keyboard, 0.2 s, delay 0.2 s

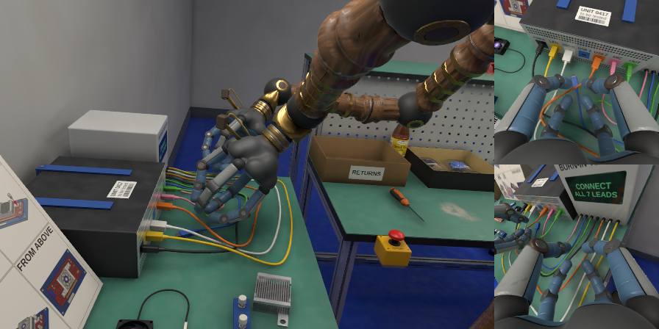R -46 394 927, -55 56 -62, 11 78 61, 36, tips 0 -28 179, 28 0 179, 0 27 179, -27 0 179. L -50 391 683, -66 72 -22, -70 -49 52, 33, tips 0 27 179, 27 0 179, 0 -26 178, -26 0 179. Camera 454, 3 39 92, 100 -8 0

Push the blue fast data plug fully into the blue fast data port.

L> a1 f3 q4 z2
